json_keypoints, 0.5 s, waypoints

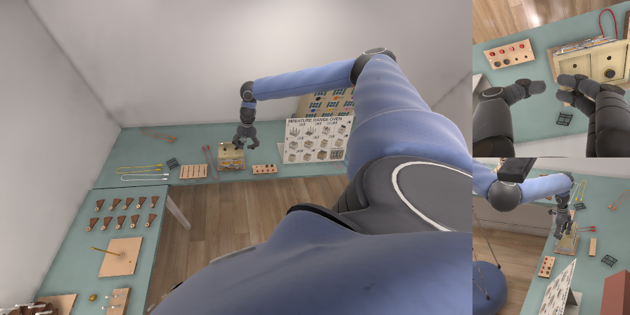R 678 -417 162, 1 0 -100, 67 74 1, 16, tips 0 -20 159, 15 19 160, -15 19 160. Base. Camera 122 -46 934, 53 -29 -79, -49 -87 0
{"arm": {"points": [677.1, -417.1, 281.5, 665.6, -430.3, 161.4, 690.0, -403.3, 161.6], "thumb": [0.0, -20.2, 158.8], "index": [15.2, 18.5, 159.9], "middle": [-15.2, 19.0, 159.8]}, "base": [0.0, 0.0, 0.000]}

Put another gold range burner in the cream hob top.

{"arm": {"points": [598.7, -495.4, 219.8, 580.8, -500.5, 99.8, 616.2, -491.0, 99.8], "thumb": [0.0, -20.1, 158.8], "index": [15.2, 18.6, 159.8], "middle": [-15.2, 19.1, 159.7]}}
